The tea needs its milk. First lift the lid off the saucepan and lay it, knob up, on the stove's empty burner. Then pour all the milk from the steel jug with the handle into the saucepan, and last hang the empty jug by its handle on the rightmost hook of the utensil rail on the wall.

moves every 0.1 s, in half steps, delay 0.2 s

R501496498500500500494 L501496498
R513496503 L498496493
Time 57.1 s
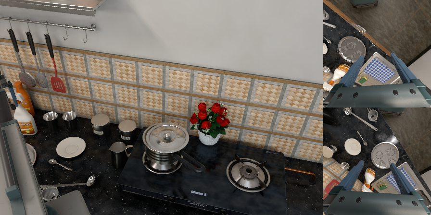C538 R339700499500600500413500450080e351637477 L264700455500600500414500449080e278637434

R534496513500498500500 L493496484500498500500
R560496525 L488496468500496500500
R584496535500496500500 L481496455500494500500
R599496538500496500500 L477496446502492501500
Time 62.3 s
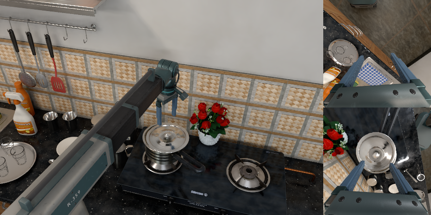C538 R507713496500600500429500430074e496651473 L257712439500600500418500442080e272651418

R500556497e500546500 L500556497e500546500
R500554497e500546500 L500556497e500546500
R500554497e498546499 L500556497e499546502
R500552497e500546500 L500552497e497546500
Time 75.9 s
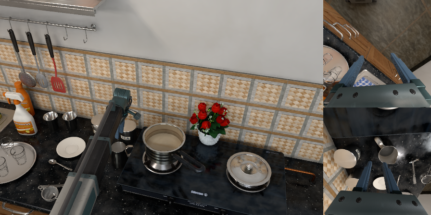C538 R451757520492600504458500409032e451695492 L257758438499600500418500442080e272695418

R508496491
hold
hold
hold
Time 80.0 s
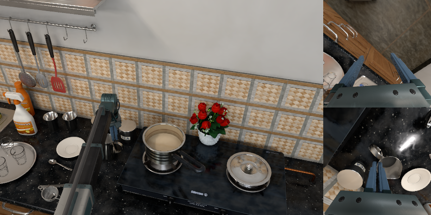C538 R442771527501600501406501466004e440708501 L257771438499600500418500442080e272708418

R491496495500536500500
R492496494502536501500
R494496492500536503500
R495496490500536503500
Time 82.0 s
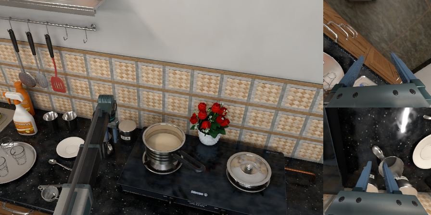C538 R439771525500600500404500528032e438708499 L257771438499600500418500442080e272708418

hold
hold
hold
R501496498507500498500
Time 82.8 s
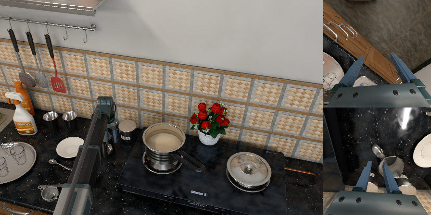C538 R440771525504599513404500528032e436708493 L257771438499600500418500442080e272708418

R503474503536500489500
R502468501538500490500
R500462500538500490500
R501458498538504490500
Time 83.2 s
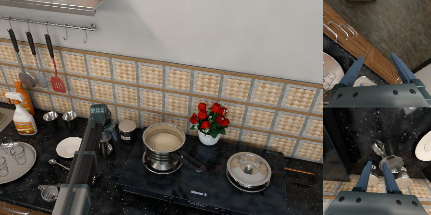C538 R440766526512591539404500529032e433708478 L257771438499600500418500442080e272708418

R498454496535508490500
R496454489532516493500
R495458485531522498494
R493462484527528502500
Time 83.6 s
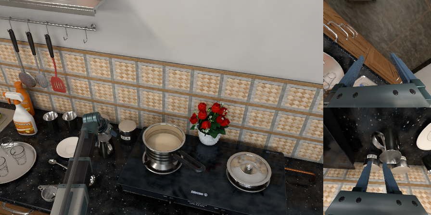C538 R440759525520580557406499534032e428708464 L257771438499600500418500442080e272708418

R493466484523530504500
R492468482522530505500
R493470481522532505500
R493470478520532507500
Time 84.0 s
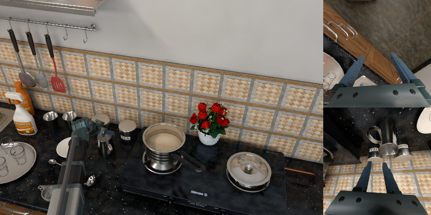C538 R438752522531569565415489552026e421708456 L257771438499600500418500442080e272708418

R491470477523532507500
R492468475523530507500
R494468474523530507500
R495466472525530505500 L501496498
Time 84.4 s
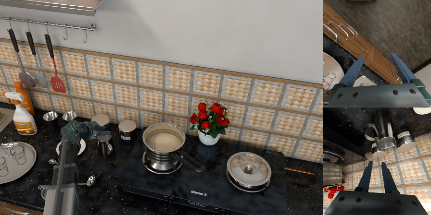C538 R436747517543560567430476567026e413708450 L257771438499600500418500442080e272708418

R493464471526528504500
R493462471526526504500
R495462472526524504500
R495466478523520504500
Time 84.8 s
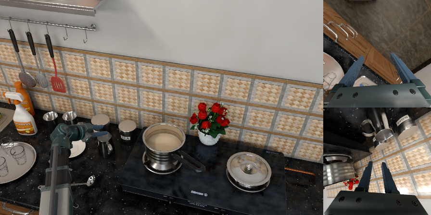C538 R435740512555550567445461574026e406708445 L257771438500600500418500442080e272708418

R497472482519516503500
hold
R500492497503502500500
R501496498
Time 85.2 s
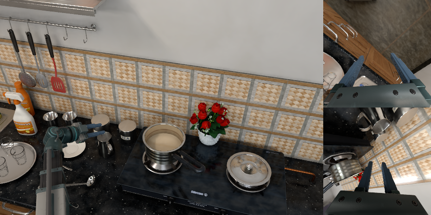C538 R434735508562542566455450574026e402708442 L257771438500600500418500442080e272708418

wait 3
R501498498 L501498498
R501506498e499510502 L501506498e497510500
R501520498e499522502 L501520498e497522500
R500532497e499536502 L500532497e497536500
R500542497e499542502 L500542497e497542500
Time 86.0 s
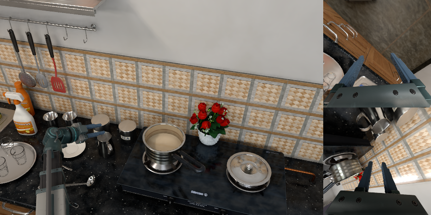C538 R434737508562542566454450574026e402711442 L257773438500600500418500442080e272711418

R500552497e500546503 L501552498e499546502
R501556498e500546506 L500556500e499546502
R501550498e502544504 L500554500e499544502
R501548498e500546503 L501556498e497546500
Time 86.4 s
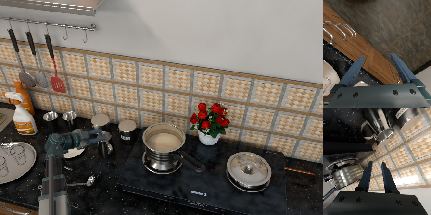C538 R434749508561544566455451575026e402720442 L257784438500600500418500442080e272720418

R501546498e499544502 L501554498e500544500
R501550498e500546503 L501556498e499546502
R500548497e499546502 L500556497e497546500
R500546497e499544502 L500554497e497544500
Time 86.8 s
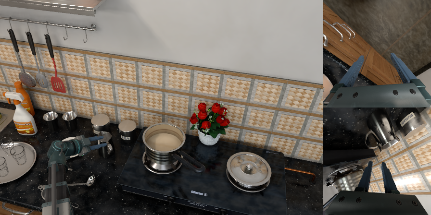C538 R434758508561544566455451575026e402730443 L257793438500600500418500442080e272730418

R500546497e499544502 L501554498e499544502
R500548500e500544503 L501556498e499544502
R500548500e500546503 L501556498e499546502
R501548498e500546503 L500556500e497546500
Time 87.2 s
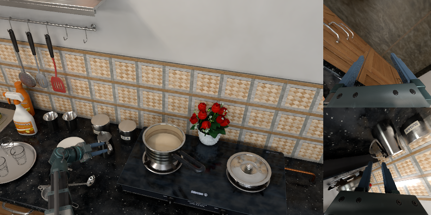C538 R434769508561544566455451574026e402740442 L257804438500600500418500442080e272740418

R501546498e500546500 L500554500e499546502
R501546498e499546502 L501554498e499546502
R500540497e497546500 L501546498e498546499
R500528497e497538497 L501534498e497538500
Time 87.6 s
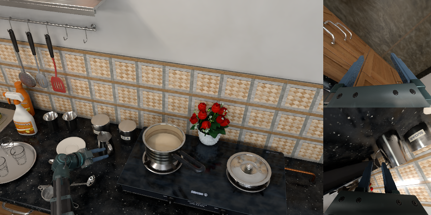C538 R434778508562543566455451574026e402750443 L257813438500600500418500442080e272750418

R501514498e497520500 L500518497e497520500
L500502497
R501496498
hold
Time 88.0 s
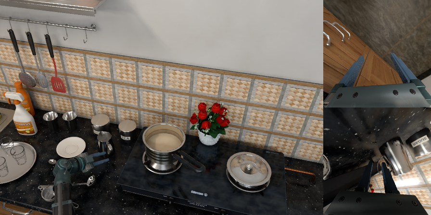C538 R434782508562542566454450574026e402755442 L257818438500600500418500442080e272755418

hold
R508496506500502500500
R517496517
R529498525502502501500
R536498526
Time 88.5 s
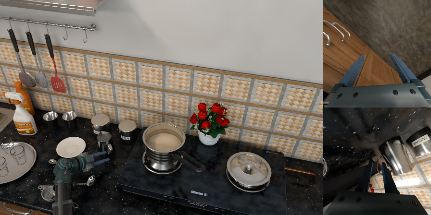C538 R436782510563542566455450574026e403755444 L257818438500600500418500442080e272755418

R536496520
R527496515
R515496507
hold
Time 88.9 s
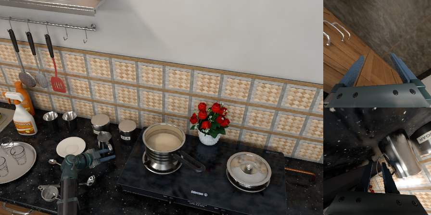C538 R442782515563542566456450574026e408755449 L257818438500600500418500442080e272755418

hold
R501496498500500500474
hold
hold
hold
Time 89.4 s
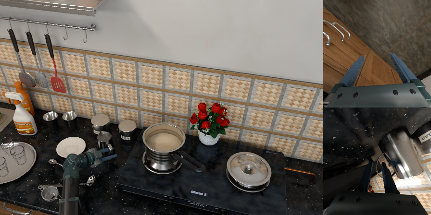C538 R443782515563542566456450574026e409755449 L257818438500600500418500442080e272755418

hold
hold
R500496497
hold
